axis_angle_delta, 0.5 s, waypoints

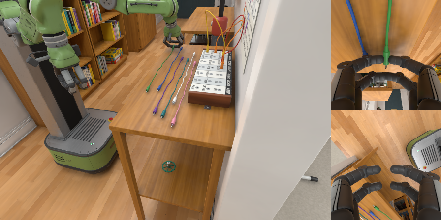R 433 -367 861, 0 0 -100, -87 50 0, 16, tips 19 -16 130, 18 16 131, -18 15 131, -18 -16 131. L 602 310 781, -1 45 -89, -100 0 1, 5, tips 18 10 130, 18 -11 130, -18 -5 129, -18 5 129. Base. Camera 885 -800 1183, -25 75 -61, 96 28 -4

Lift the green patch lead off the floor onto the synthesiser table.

right position: 0.0 0.0 0.0; rotation: -0.22 0.98 -0.01 0.1; gripper: 1.6; thumb: 0.0 0.0 0.0; index: 0.0 0.0 0.0; middle: 0.0 0.0 0.0; ring: 0.0 0.0 0.0
left position: 0.0 0.5 -1.3; rotation: -0.99 -0.09 0.08 0.8; gripper: 0.0; thumb: 0.0 -0.8 -0.6; index: -0.1 1.5 -1.0; middle: 0.0 1.2 -0.8; ring: 0.0 -1.2 -0.8
